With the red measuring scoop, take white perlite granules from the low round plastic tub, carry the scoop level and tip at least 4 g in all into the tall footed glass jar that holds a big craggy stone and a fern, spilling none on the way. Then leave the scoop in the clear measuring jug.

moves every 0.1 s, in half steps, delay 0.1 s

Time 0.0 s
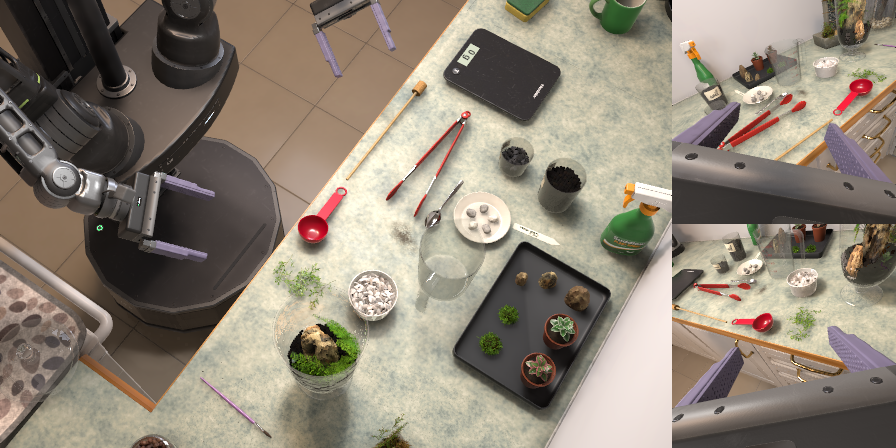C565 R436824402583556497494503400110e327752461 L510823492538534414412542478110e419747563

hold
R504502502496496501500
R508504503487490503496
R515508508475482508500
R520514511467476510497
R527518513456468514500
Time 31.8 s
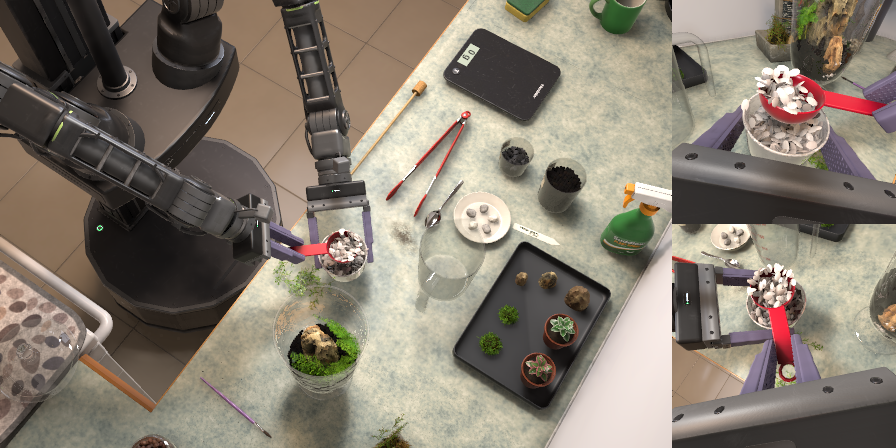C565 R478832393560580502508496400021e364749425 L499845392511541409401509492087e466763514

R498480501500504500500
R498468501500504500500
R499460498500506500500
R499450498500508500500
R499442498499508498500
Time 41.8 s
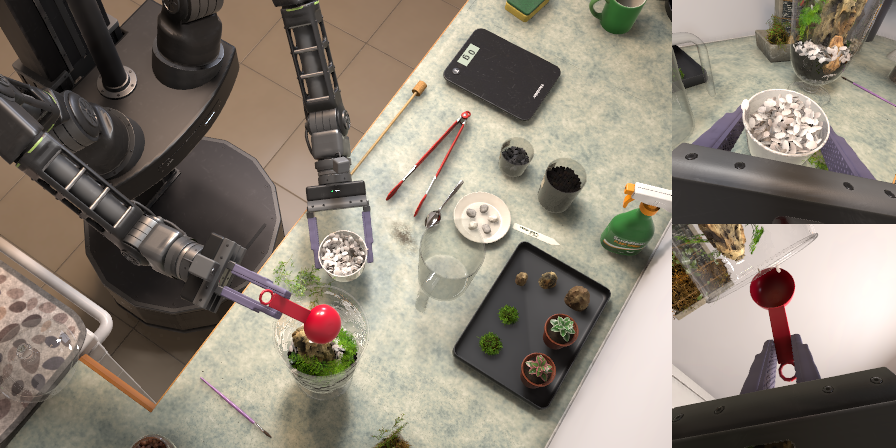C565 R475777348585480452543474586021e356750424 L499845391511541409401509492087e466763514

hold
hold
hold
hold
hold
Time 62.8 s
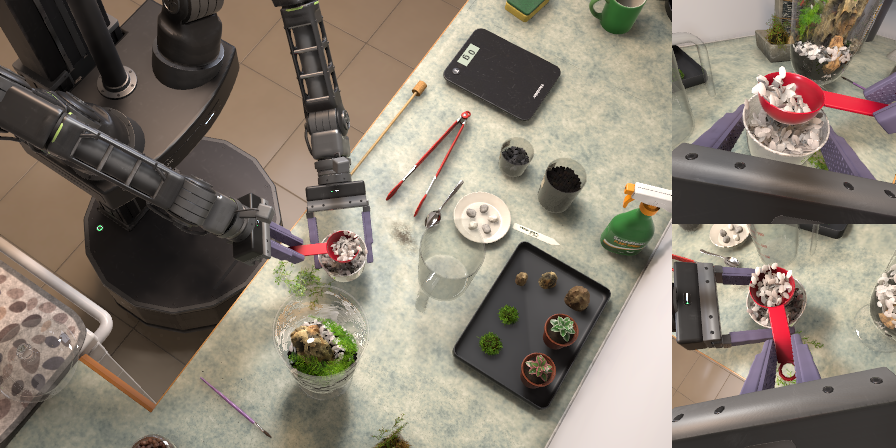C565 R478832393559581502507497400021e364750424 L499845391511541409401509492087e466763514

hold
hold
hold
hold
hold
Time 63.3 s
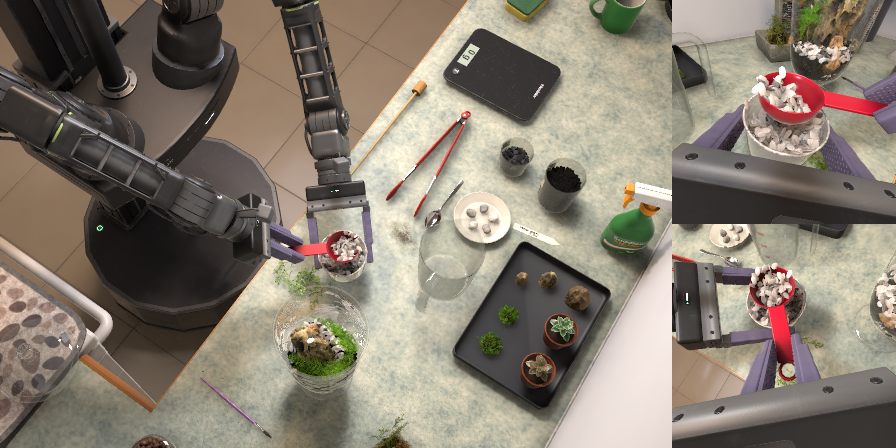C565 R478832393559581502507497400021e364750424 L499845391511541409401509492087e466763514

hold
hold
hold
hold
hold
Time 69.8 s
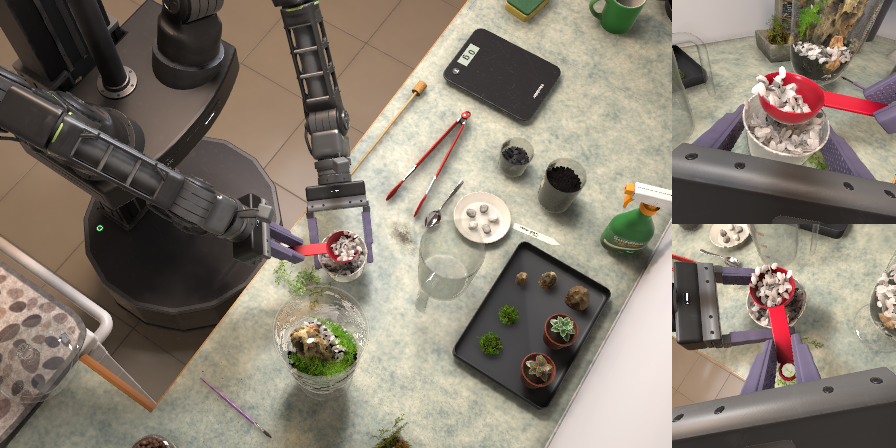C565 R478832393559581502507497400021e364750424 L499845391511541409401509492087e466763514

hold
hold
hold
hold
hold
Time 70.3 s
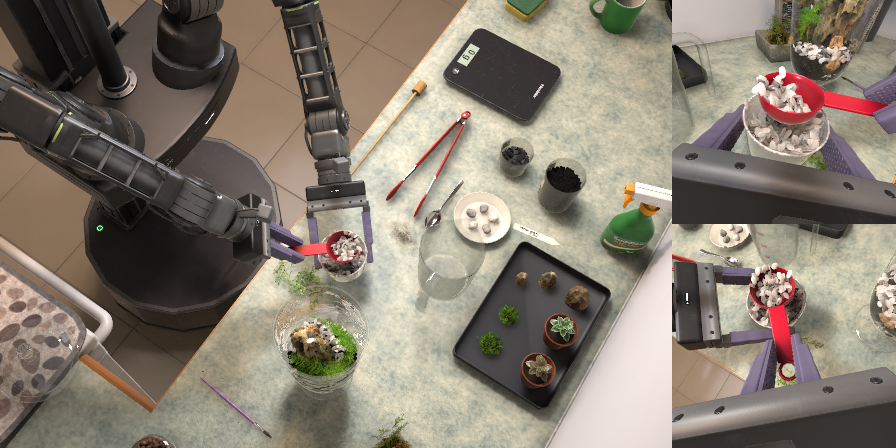C565 R478832393559581502507497400021e364750424 L499845391511541409401509492087e466763514

hold
hold
hold
hold
hold
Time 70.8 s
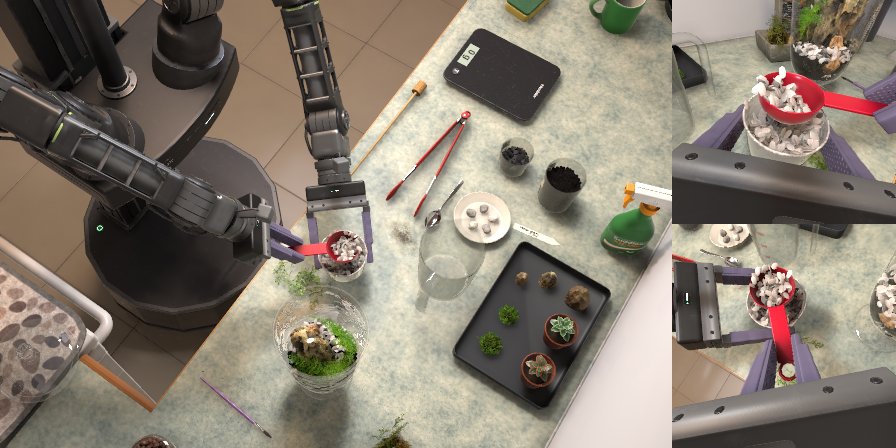C565 R478832393559581502507497400021e364750424 L499845391511541409401509492087e466763514

R498490501
R498480501500502500500
R499468498500506500500
R499460498500506500500
R499450498500506500500
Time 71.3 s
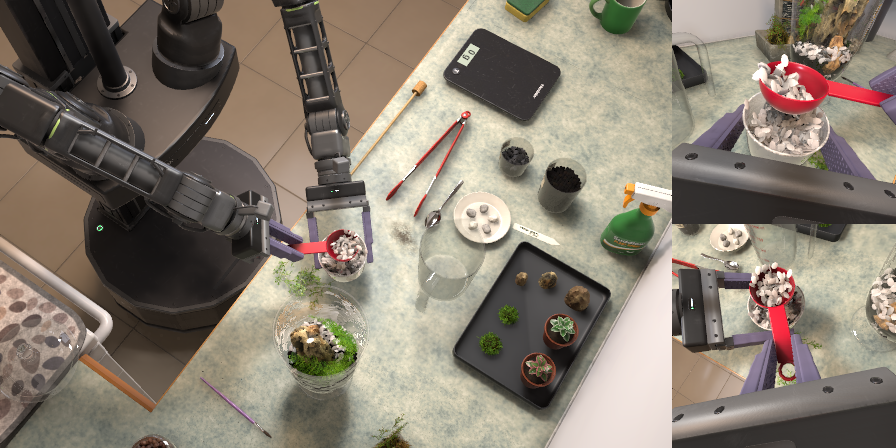C565 R478828393559581500505497400021e362749425 L499845391511541409401509492087e466763514

R499442498500508500500
R499438496500510500500
R500438494500512500500
R499440490500512500500
R497442484500512500500
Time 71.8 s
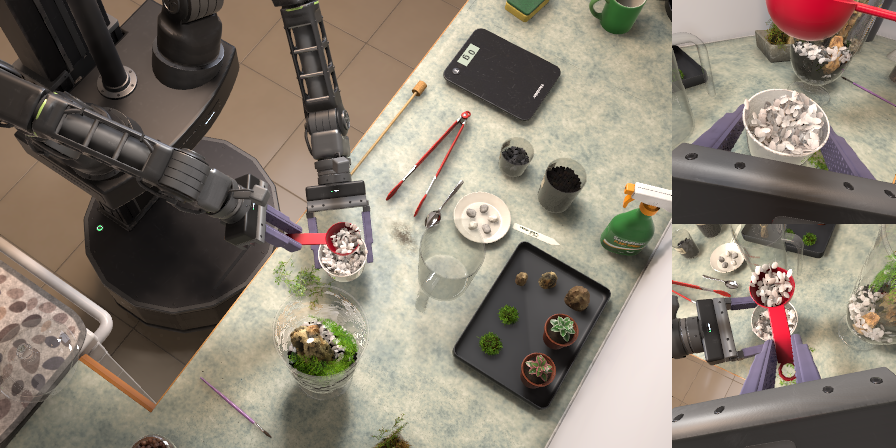C565 R477812391559581495496497400021e360748428 L499845391511541409401509492087e466763514

R495446478500512500500
R495450475499514498500
R495454470497514500500
R497456466498514501500 L501498502
R494460463500514500500 L506502495498498501500
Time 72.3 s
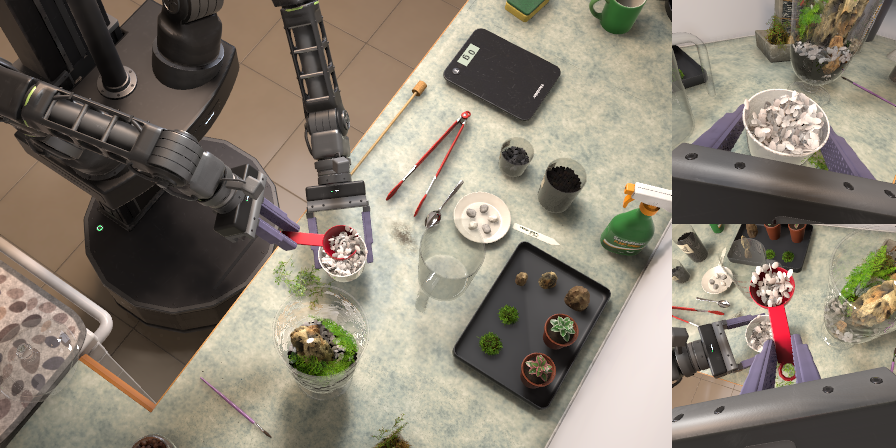C565 R476798384558581487483496401021e361748428 L499845391511541409401509492087e466763514

R493464461500514500500 L512508487500496503500
R493470458500512500500 L523514478498494504500
R493478458500512500500 L532516470498492504500
R493486456499510498500 L538522465500490506500
R492490454499508498500 L540522463498488507500
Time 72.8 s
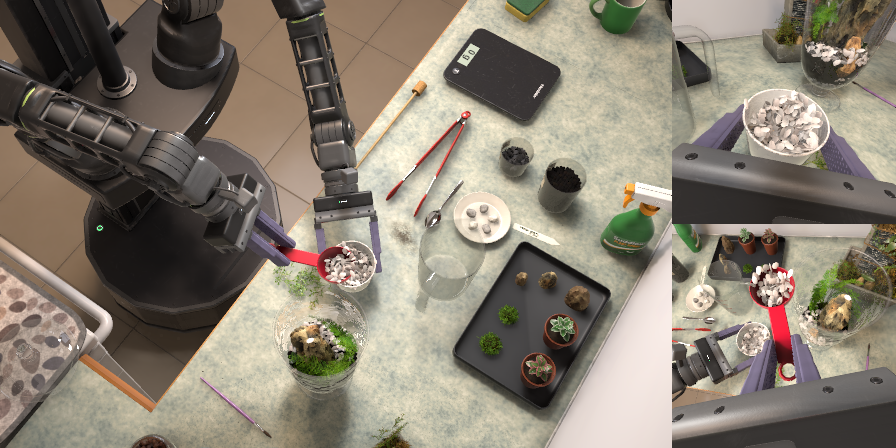C565 R475791373556581481472497404021e363749426 L504848386513540410401506488087e469768509

R490494451500506500500 L537522466498490507500
R490496451500506500500 L529522472498492504500
R491498453499506498500 L518520484500494503500
R492498457497506500500 L510518494
R491496462497506500500 L504516499
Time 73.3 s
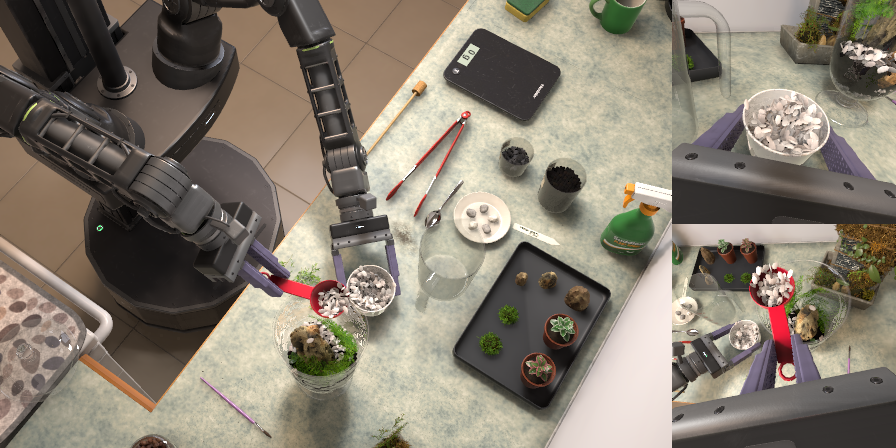C565 R472790358555581477466497406021e368751422 L513855377518541411402500480087e472777500

R494498468500504500500 L501516502
R495498475 L500510503
R497498484499502498500 L497506503
R498496494 L497502503
hold
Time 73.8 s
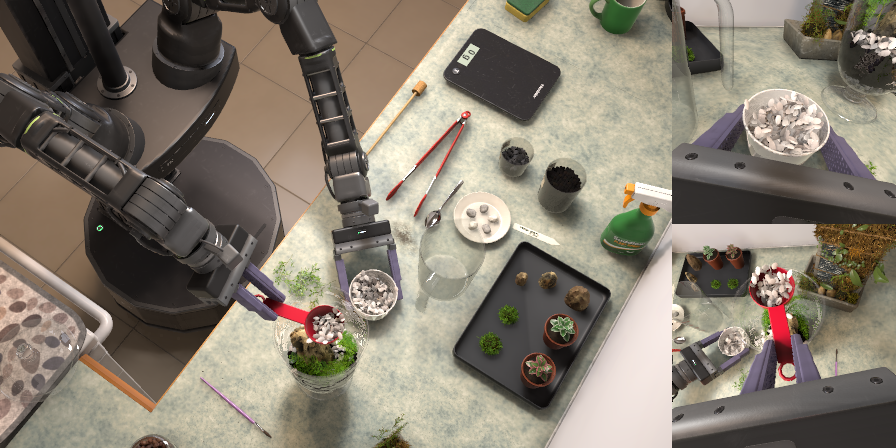C565 R471790351554580475463496407021e370752420 L513859377518541411402500480087e472779499

hold
hold
hold
hold
hold
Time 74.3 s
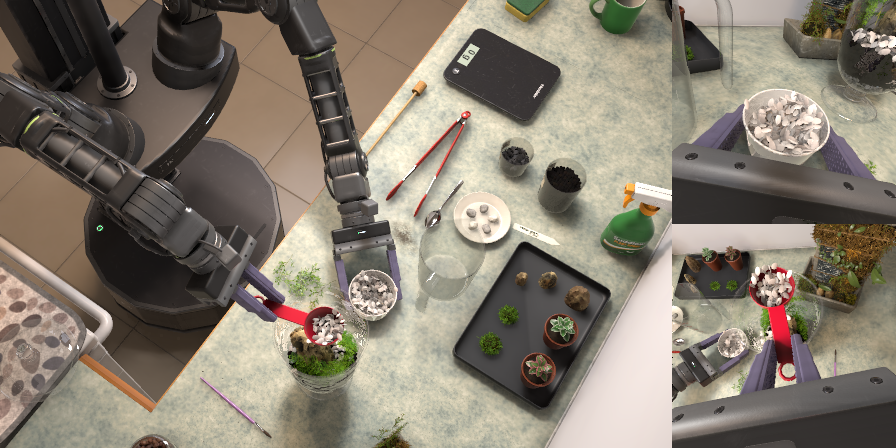C565 R471789351554580475463496407021e369752420 L513859377518541411402500480087e472779499

hold
hold
hold
hold
hold
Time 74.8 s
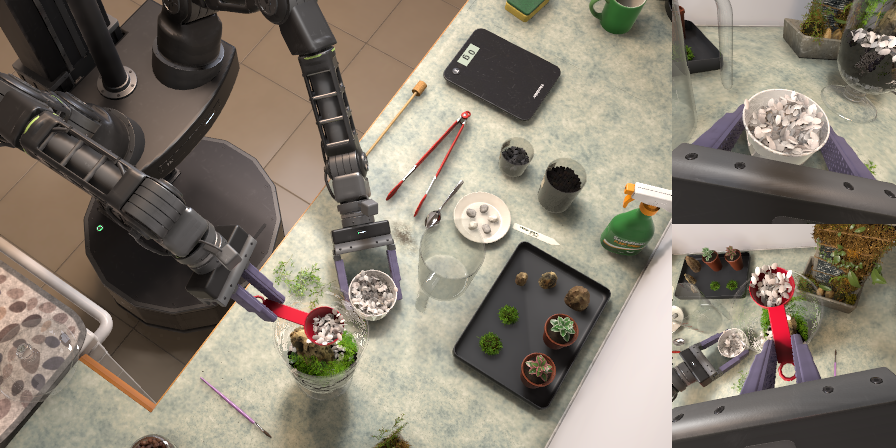C565 R471789351554580475463496407021e369752420 L513859377518541411402500480087e472779499

hold
hold
hold
hold
hold
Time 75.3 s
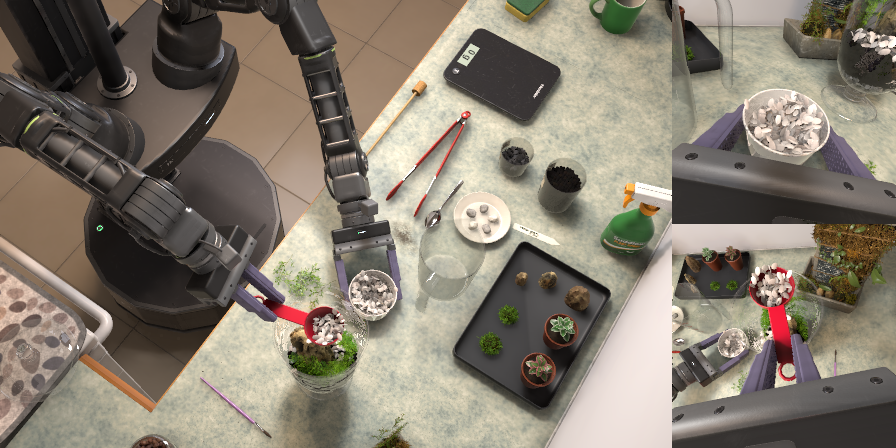C565 R471789351554580475463496407021e369752420 L513859377518541411402500480087e472779499

hold
hold
hold
hold
hold
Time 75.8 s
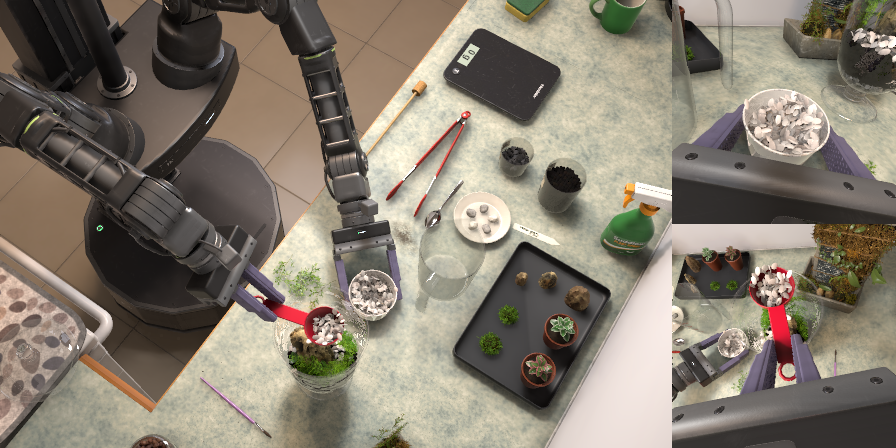C565 R471789351554580475463496407021e369752420 L513859377518541411402500480087e472779499

hold
hold
R498498501496496501500 L498498501500500500505
R497500497491490502500 L498498501500500500510
R494500490484482503500 L500498503498500501509
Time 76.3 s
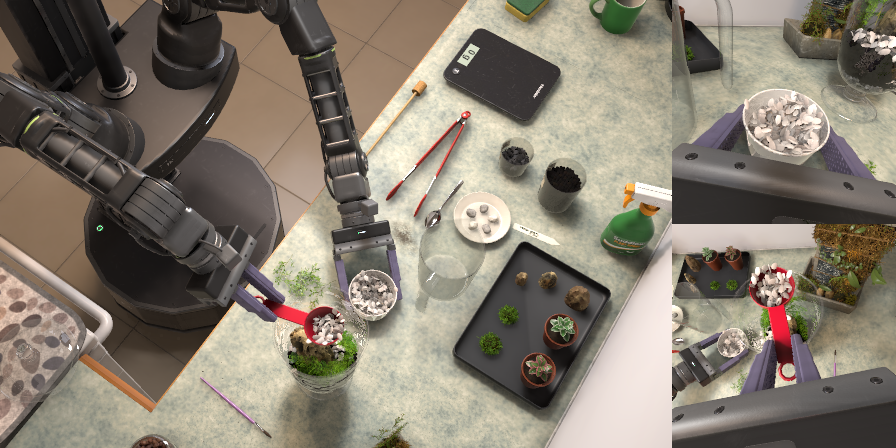C565 R471789351554580475464495407021e369752420 L513859377518541411402500480087e472779499

R494500484480478504500 L500498503498500501521
R494500481475472505500
R496500477470468505500
R498498476467464505500
R498496476466464506500
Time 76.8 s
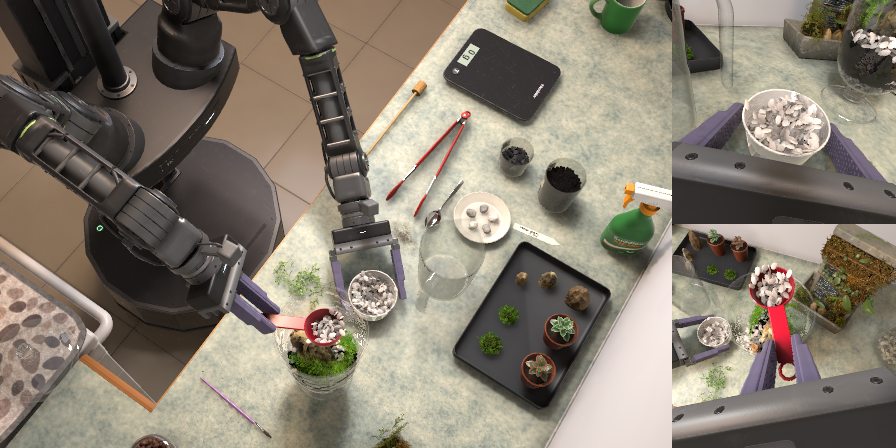C565 R470790345557577472487474404021e368752419 L513859377518541411402500480107e473779499

R500494476466464506500 L498498504
R502492475466464506500 L498496507
R505492478464466504500 L496492514
R504490480461470504500 L494488521
R505488485461472504500 L492480533
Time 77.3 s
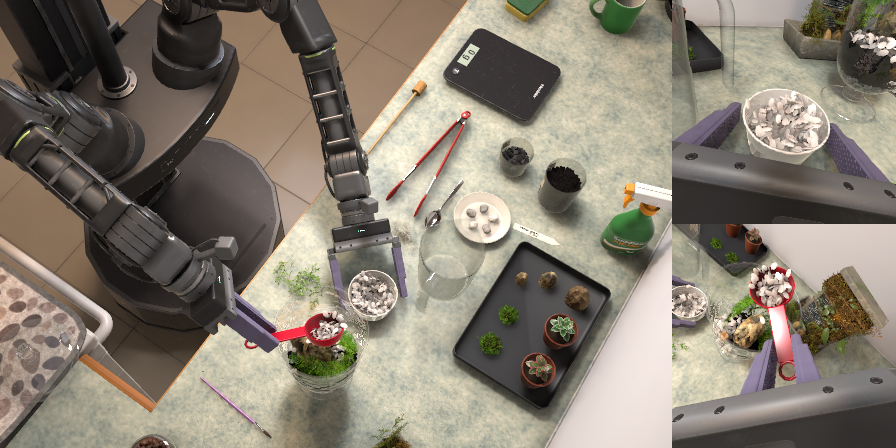C565 R470789338562571468521445419021e367753418 L513858378518541411402500480108e473778500

R508486488459472504500 L491474542
R506486489457474502500 L489472546
R505486490456476501500 L488472547
R508484493456476501500 L489472546
R507484496456478501500 L490476540
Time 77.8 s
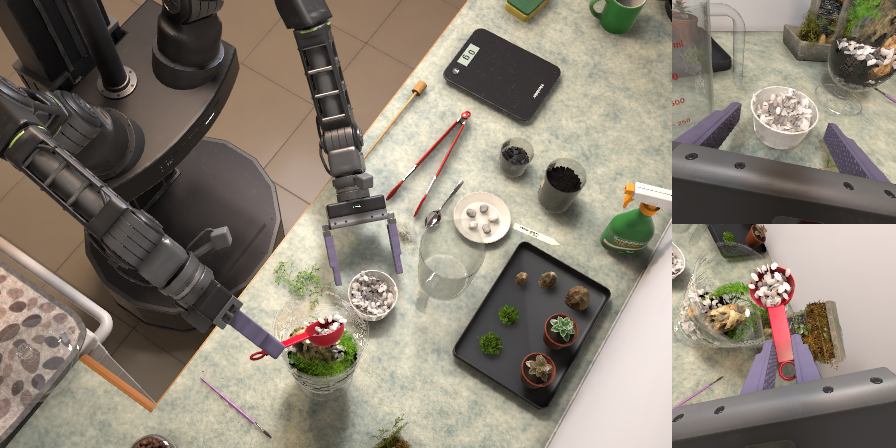C565 R472786333570557457541419459021e362751420 L510851390519541411402500480108e470768510

R509484498456478501500 L492482531
R507482499456476501500 L494488521
R508482503453478501500 L496492511
R508482506453480501500
R504484507463486500500
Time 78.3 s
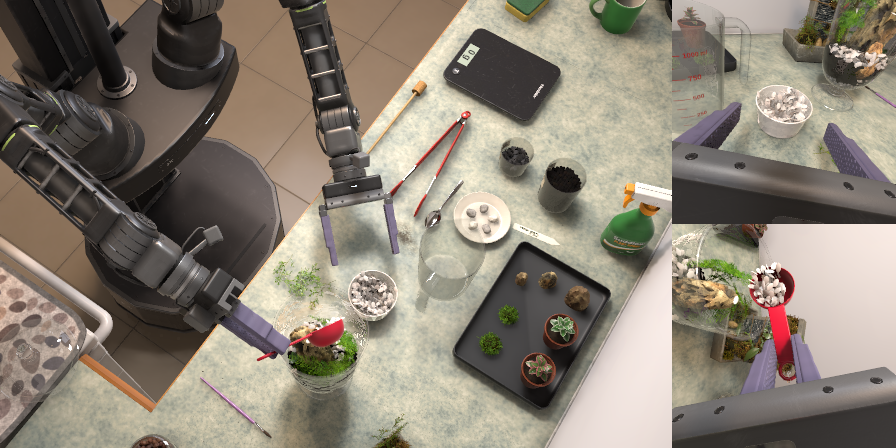C565 R475782333579539452547412505021e359750422 L509848396518541410402500480108e468765515

R501488510472492501500
R501490510476494500500
R501490510477494498500
R499492508477494498500
R499492508479494500500
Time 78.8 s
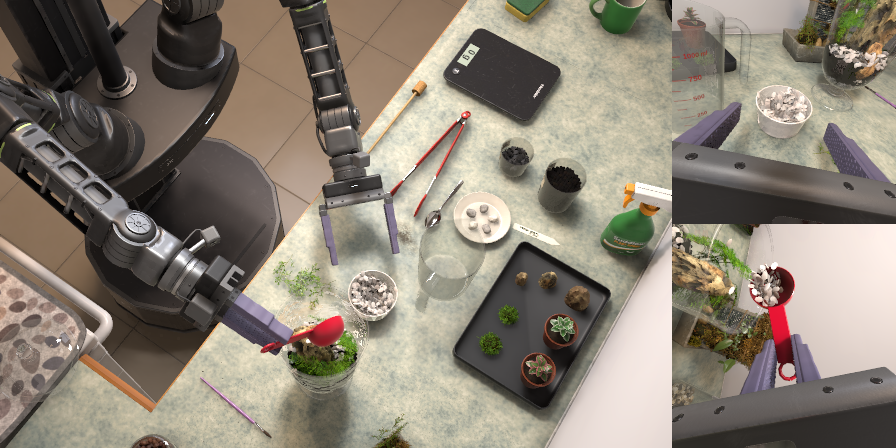C565 R476779334582528450546416529021e357750424 L509848396518541411402499480108e468765515

R501492510482496500500e492502497
R499494511483496499500
R497494508483496499500
R502492511482496497500
R499492508483498499500
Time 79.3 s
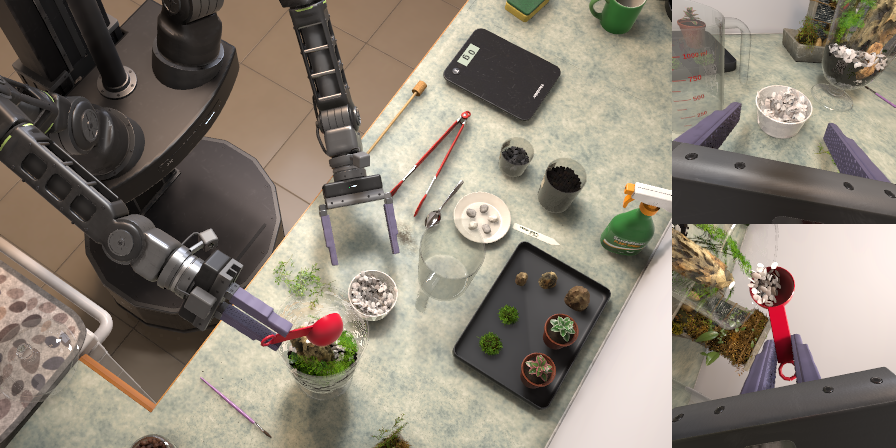C565 R476778336584519450545422545021e355750425 L509848396518541411402500480108e468765515

R499492511479498500500
R499490520465496499500 L498498504
R495488525453496498500
R495490528448498497500
R495492531445500497500
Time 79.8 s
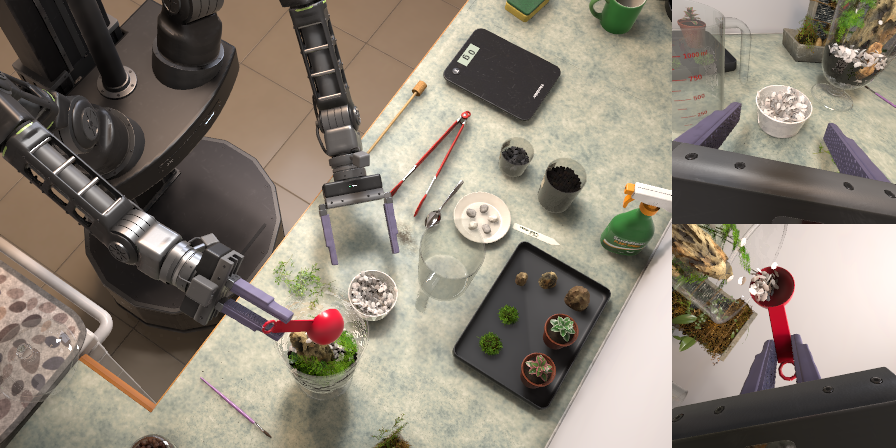C565 R476776341586502449542441569021e355749427 L509848396518541410402500480108e468765515

R495494531448502497500
R495498528456502498500
R498500523467502499500
R499498517477502498500
R498498510489500499500
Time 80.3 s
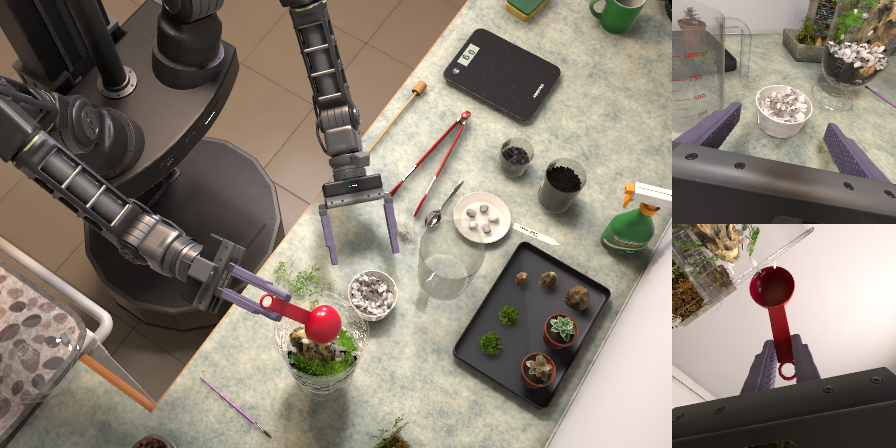C565 R475776347585482451543470585021e355750424 L509848396518541411402500480108e468765515

hold
hold
hold
hold
hold
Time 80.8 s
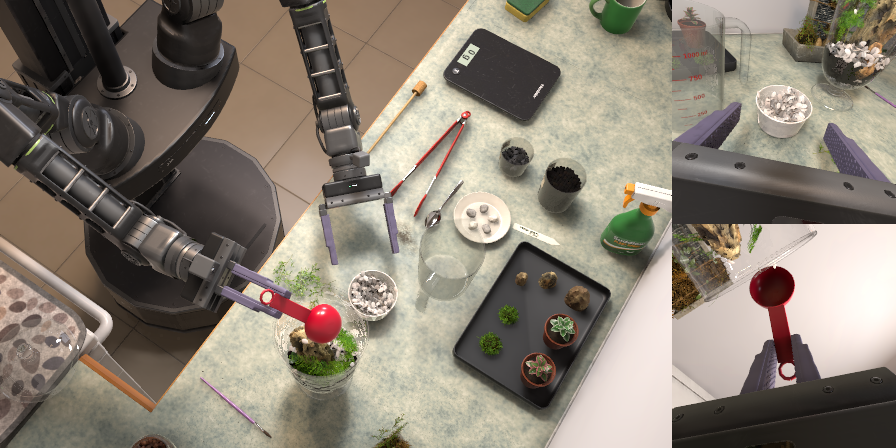C565 R475776348585479452543474587021e355750423 L509848396518541411402500480108e468765515

hold
hold
hold
hold
hold
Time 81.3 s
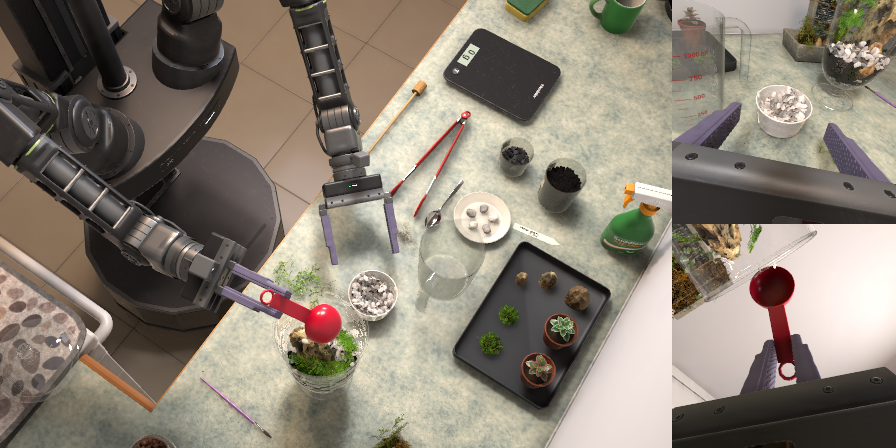C565 R475776348585479452543474587021e355750423 L509848396518541411402500480108e468765515

hold
hold
hold
hold
hold
